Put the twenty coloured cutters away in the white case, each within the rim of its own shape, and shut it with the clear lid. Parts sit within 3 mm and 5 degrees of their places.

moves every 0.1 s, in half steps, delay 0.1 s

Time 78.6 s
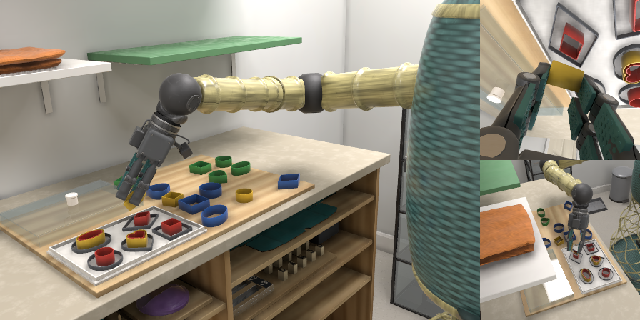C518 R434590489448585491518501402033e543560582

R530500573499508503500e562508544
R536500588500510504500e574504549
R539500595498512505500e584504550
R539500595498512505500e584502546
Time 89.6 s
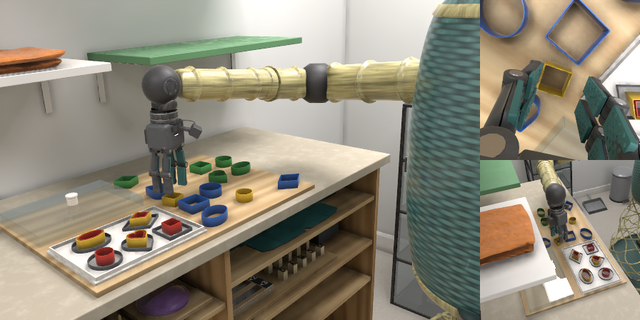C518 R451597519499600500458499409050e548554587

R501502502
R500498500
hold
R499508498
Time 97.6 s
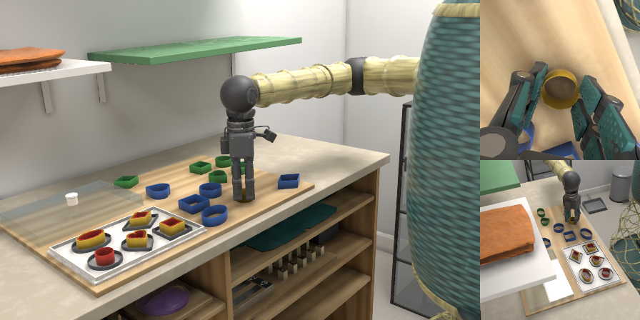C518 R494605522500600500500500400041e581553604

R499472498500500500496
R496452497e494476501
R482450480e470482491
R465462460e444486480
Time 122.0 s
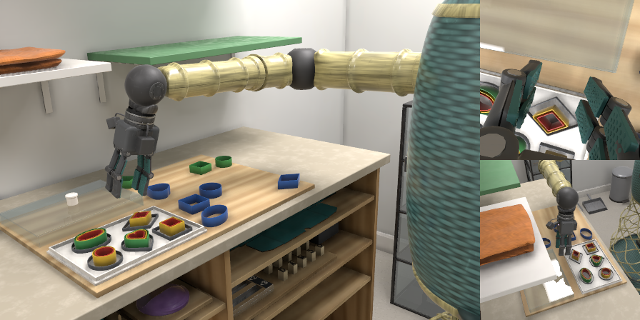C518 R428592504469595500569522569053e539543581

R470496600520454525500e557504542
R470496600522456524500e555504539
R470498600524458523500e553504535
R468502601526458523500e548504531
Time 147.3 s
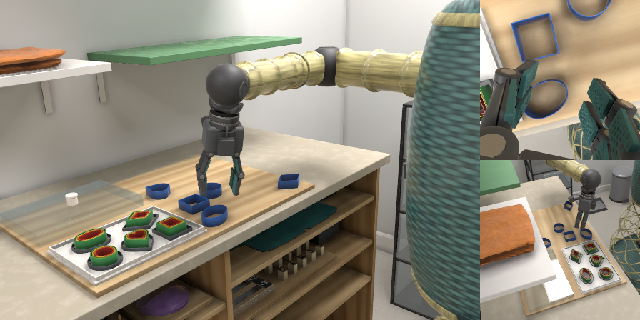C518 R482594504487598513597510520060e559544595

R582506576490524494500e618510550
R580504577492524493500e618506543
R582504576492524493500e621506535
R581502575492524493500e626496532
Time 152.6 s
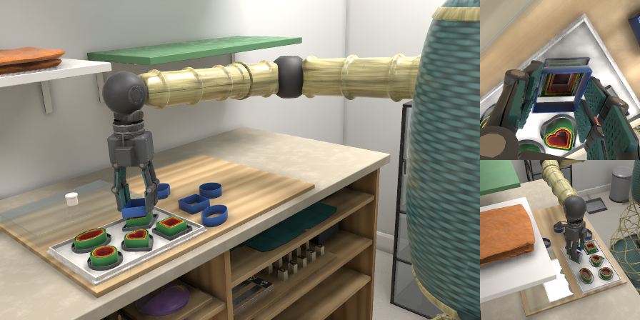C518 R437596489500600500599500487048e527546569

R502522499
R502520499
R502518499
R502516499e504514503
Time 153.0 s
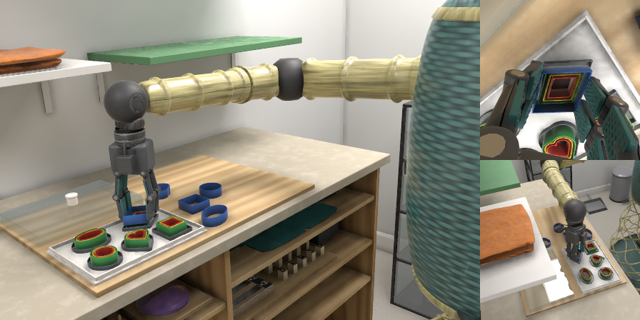C518 R437600489500600500599500486048e527548569

R502512499
R500510500
hold
hold
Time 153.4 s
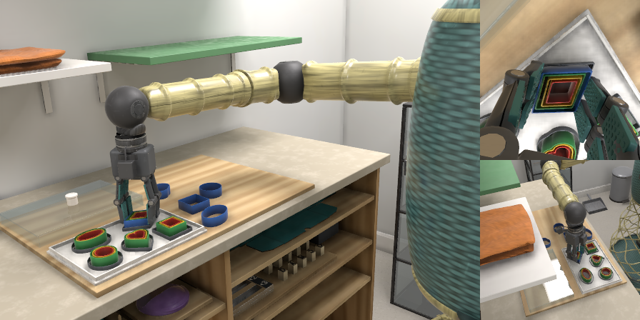C518 R437603489500600500599500486049e527550569

hold
hold
R500500500500500500514
hold
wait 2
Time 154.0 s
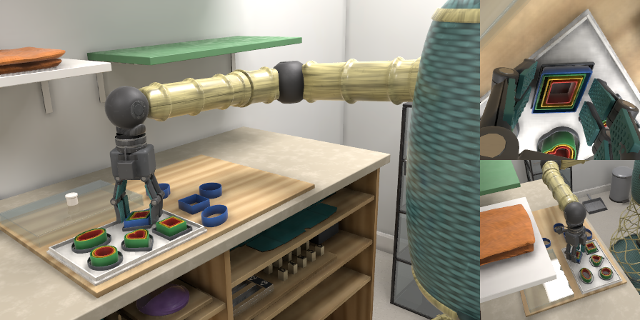C518 R437603489500600500599500486063e527550569

R500496500
R500478500
R504458500e502482504
R523460501500504500500e512488514
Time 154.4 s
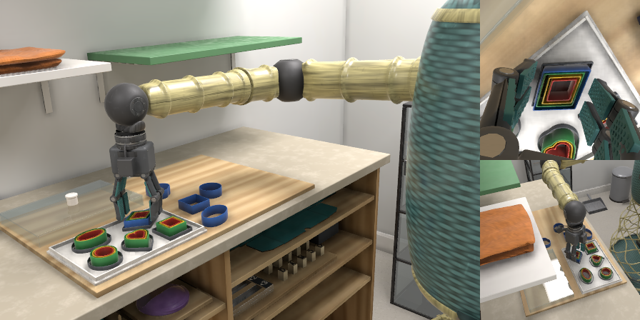C518 R437600490500600500599500486063e527548569

R545476503500510500500e522492524
R568490509500516500500e536496537
R584496509500518500500e548500547
R592500510500520500500e549506544
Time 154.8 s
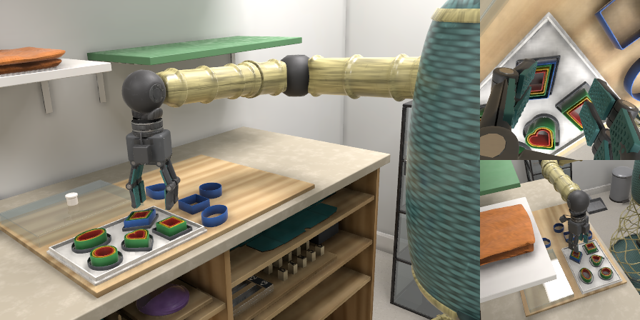C518 R448595491499600500597501478063e532546574

R594500511501520497500e550508543
R594502511501520497500e553504544
R592502510499518498500e550502539
R573512509499516498500e540508528
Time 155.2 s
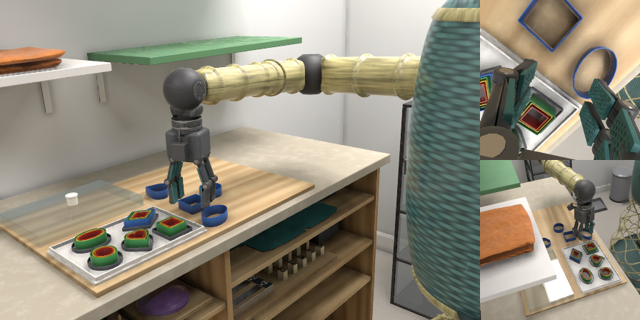C518 R468596493499600500593501464063e543547584

R550520505499512498500e527512517
R526518502e516510509
hold
hold
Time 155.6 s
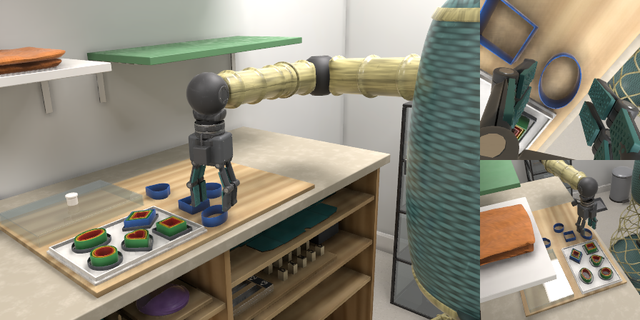C518 R478599494499600500590501457063e550549589

hold
R497514499502502499500
R497526499502504499500
R499528498e498520496
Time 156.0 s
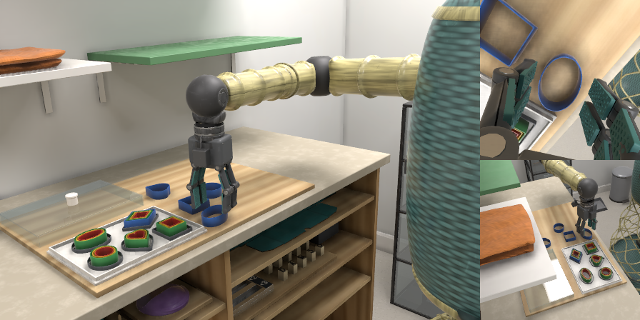C518 R477601494500600501590500456063e550549589

R500522500
R500514500
hold
hold
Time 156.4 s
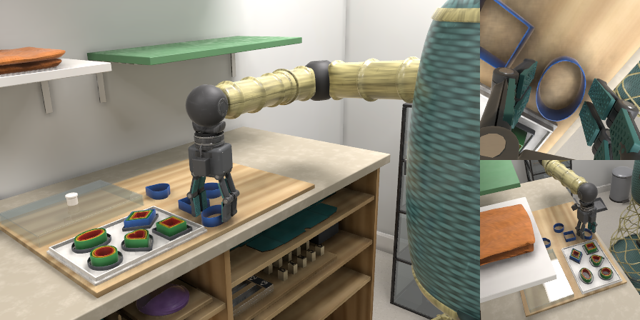C518 R477605494500600501590500456063e550552589

hold
R500498500500500500485
hold
hold
hold
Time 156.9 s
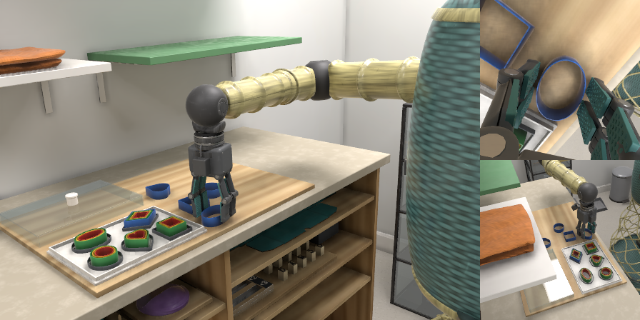C518 R477604494500600501590500456050e550552589

R500496500500500500495
R500474500
R496452497e496476500
R478448489500504500500e481474490
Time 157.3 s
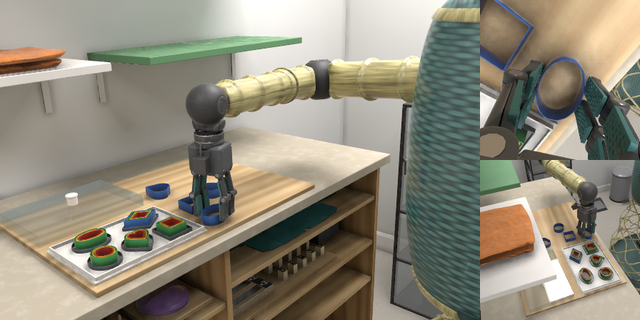C518 R477603494500600500590500456050e550551589

R455462479500506500500e461482473
R429480470500508500500e447490460
R414494462500512500500e436498448
R408500459500514500500e432498441
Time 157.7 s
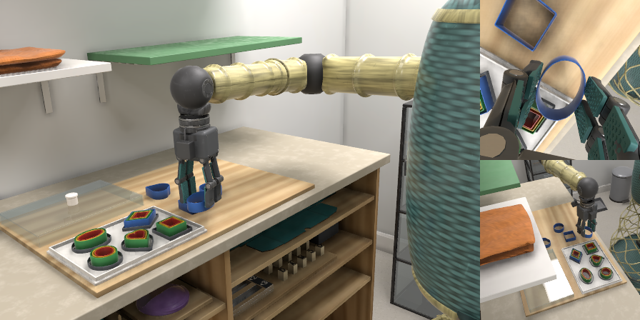C518 R468594490500600500588500452050e542547584

R405502458501512502500e432498437
R406498460501512502500e436496435
R408500459499512503500e440496435
R408502459499512503500e444494434
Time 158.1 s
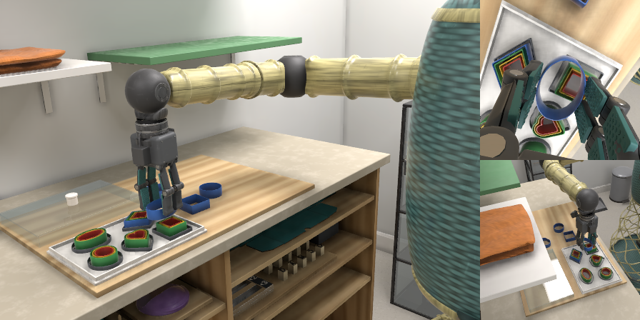C518 R448594482501600500583499444050e528546570

R405502458502514504500e442494426
R405502458502514504500e446496425
R409502461501512502500e450498423
R427506469499510503500e462502438
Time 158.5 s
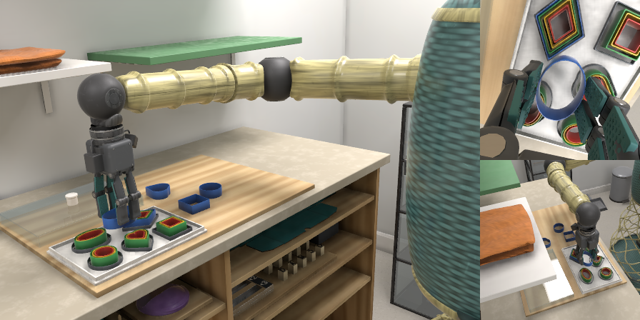C518 R428594473501600500577499436050e515545554

R449512477
R476510488
R494502497501502502500
hold
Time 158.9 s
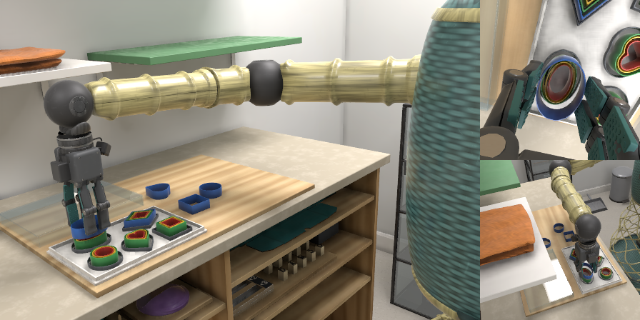C518 R416596468501600500574500433050e509545544

hold
hold
hold
R497504499
R497508499
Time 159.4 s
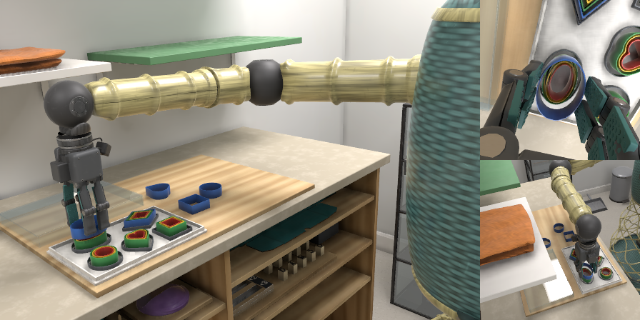C518 R416596468500600500574500432050e509545544

R499514498
R500516500
R502518499
R502516499e499514498
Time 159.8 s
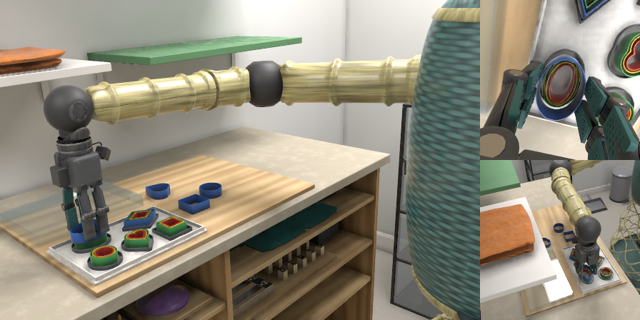C518 R416598468500600500574500432050e509546543

R502516499500502500500e499514498
R500514500e499510498
R500512500e499510498
R500508500e500504500
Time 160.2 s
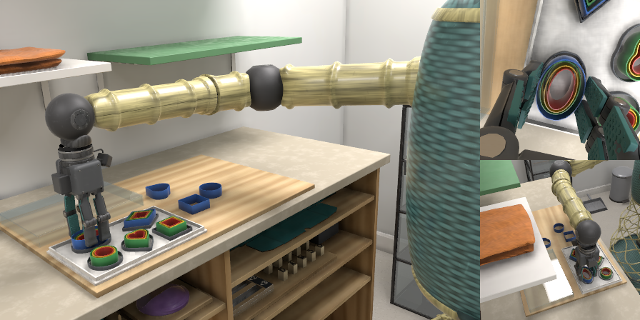C518 R416602468500600500573500432050e509548543

R500504500e500502500
R500502500
hold
hold
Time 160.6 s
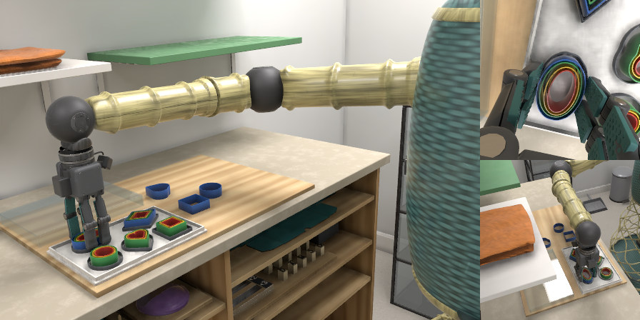C518 R416603468500600500573500432050e509549543

R500502500500500500516
hold
hold
hold
R502486499
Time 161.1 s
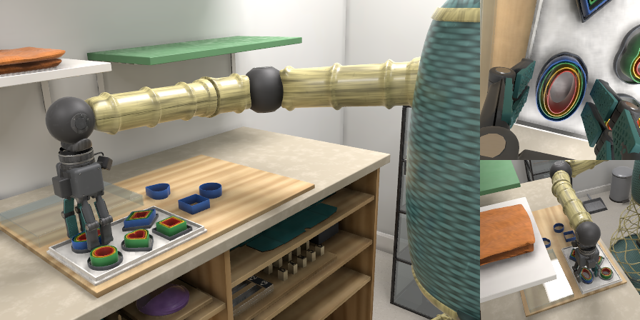C518 R416603468500600500573500432067e509549543

R499464498
R504456512
R513468534500504500500e516488530
R522484563500508500500e529504550
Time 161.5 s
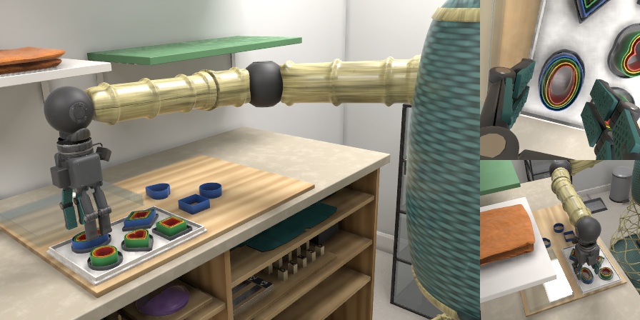C518 R416597468500600500573500432067e509545544

R530494586500510500500e544504569
R535498599500510500500e550500576
R537500603500510500500e554502575
R536500601499512498500e557500572
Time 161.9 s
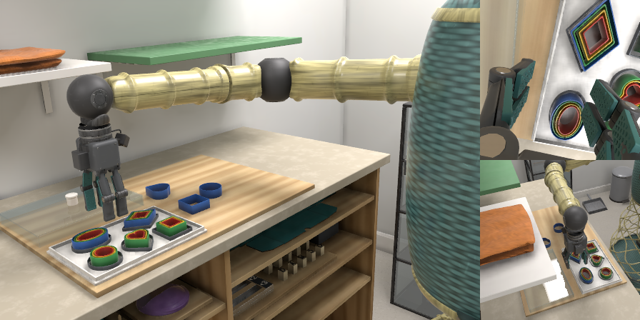C518 R423595485500600500568501427067e518546558

R538500600499512498500e560498570
R536500601500512500500e560500565
R536500601500512500500e560500561
R537502598501512497500e559504555
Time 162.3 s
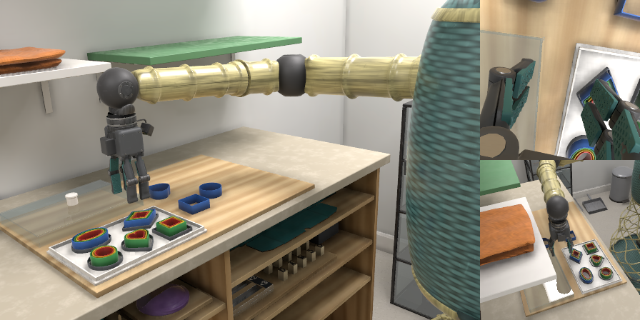C518 R430595507499600500562500421067e531546573

R535500599501512497500e562502553
R531506588500510500500e553502544
R524516566500506500500e539508531
R515520540502504499500
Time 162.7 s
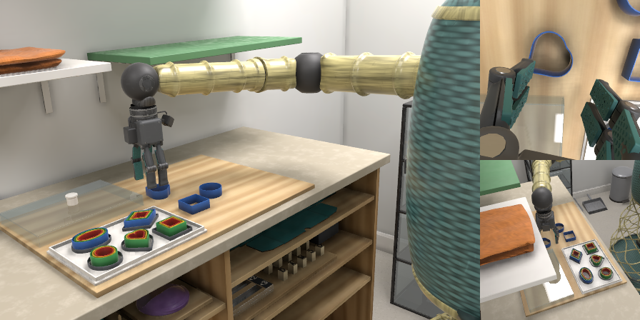C518 R438596528500600500555500416067e544546585

hold
hold
R499498498500500500500
hold
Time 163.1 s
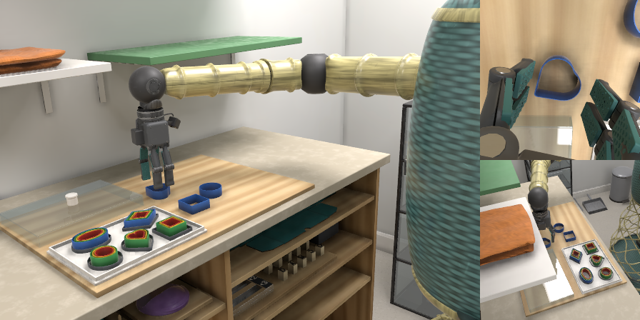C518 R440598533500600500553500415067e547547587

R500508500
R499520498500502500500
R499528498
R500526500e499516498
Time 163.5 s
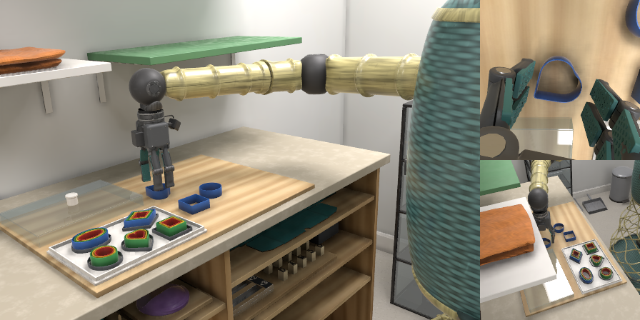C518 R440600533500600500553500415066e547548587

R500516500
hold
R499500498
hold
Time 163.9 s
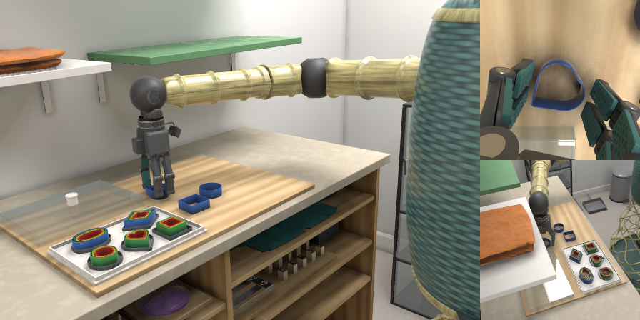C518 R440604533500600500552500415067e547550587

R500500500
R500500500500500500485
hold
hold
hold
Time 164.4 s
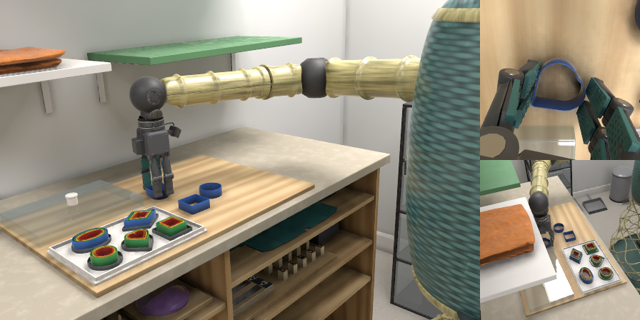C518 R440604533500600500552500415054e547550587

R500486500
R500460500500500500495e498480501
R500446491500492500500e495476498
R501454477500478500500e490480494
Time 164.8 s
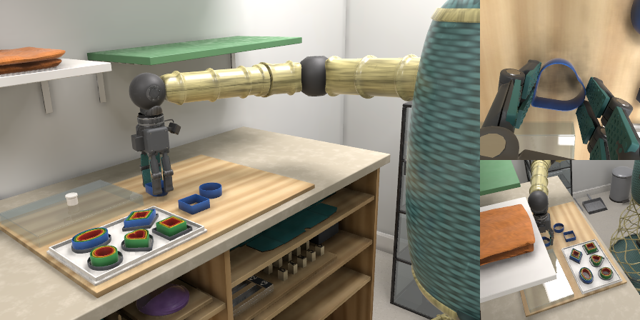C518 R440601533500600500552500415054e547548587

R502472461500460500500e485488490
R501490447500444500500e481496485
R502498440500434500500e473498480
R501500438500432500500e473500478
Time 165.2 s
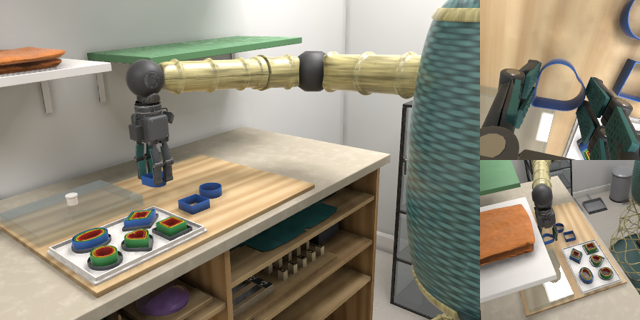C518 R440594526500600500574500433054e544545585

R503500437500432500500e476496481
R502500436500432500500e472494477
R503500437499434498500e474502477
R501498438499434498500e473502476
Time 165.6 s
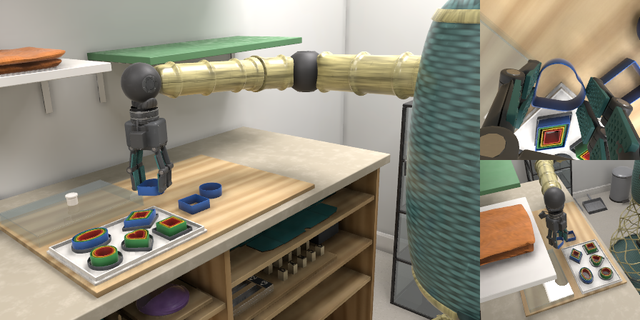C518 R440594512500600500598500478054e539545581

R501500438500432500500e473498476
R501500438498432501500e472500474
R503498437498432501500e476500477
R503498437498432501500e471500470
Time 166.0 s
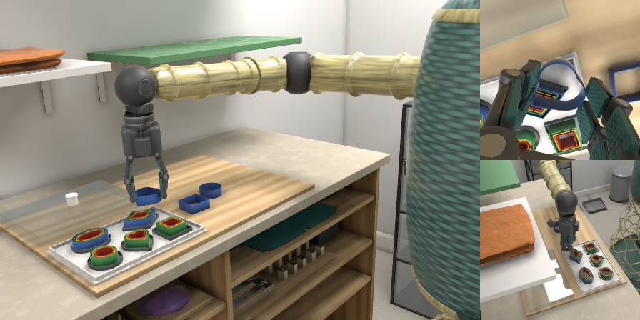C518 R440594499500600500596500528054e533545575

R503500437500432500500e470498469
R501500438500432500500e473498471
R501500438500432500500e471500468
R503498437500434500500e470496466
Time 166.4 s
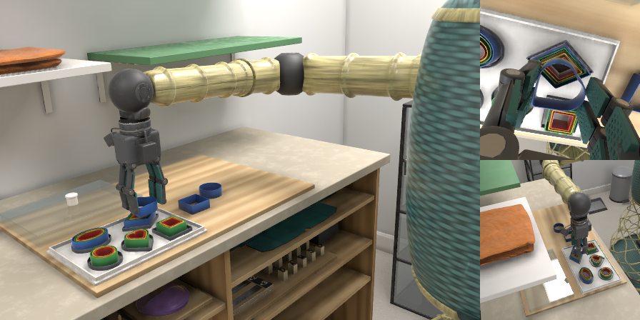C518 R441594485500600500570500572054e527544569

R503498437498434501500e474498469
R503500437498432501500e473498467
R501504447500440500500e477502469
R502512458500454500500e480506475
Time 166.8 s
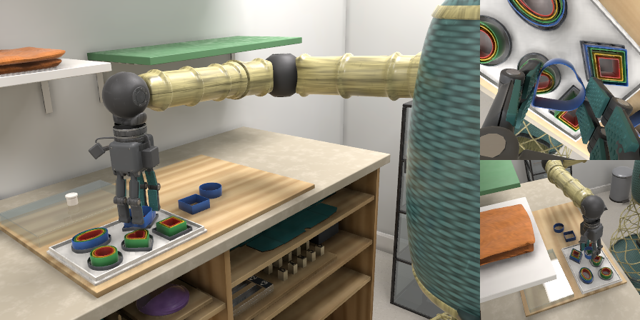C518 R441594472500600500527500596054e521544562

R500510475500472500500e491506487
Re497508495
hold
hold
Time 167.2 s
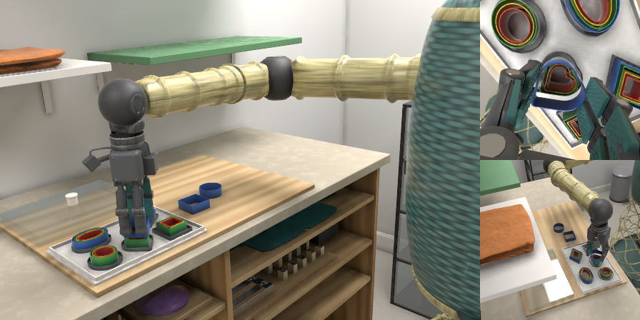C518 R441595466500600500503500600054e518545558

R500502500
hold
R500502500
R500508500
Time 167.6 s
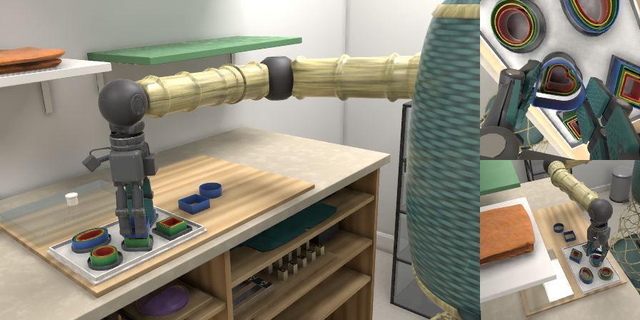C518 R441596466500600500504500600054e518545558

R500518500
R500524500
R500526500e503520501
R500522500
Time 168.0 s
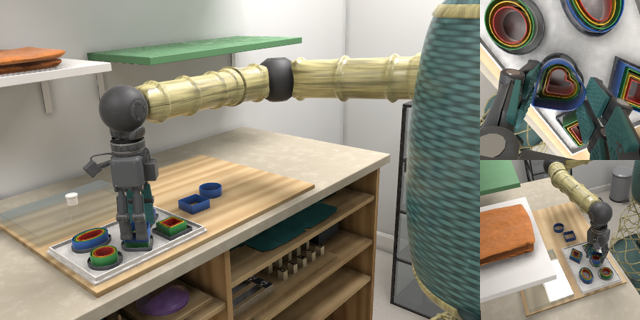C518 R441599466500600500504500600054e518546558

R500518500
R499510498
hold
hold
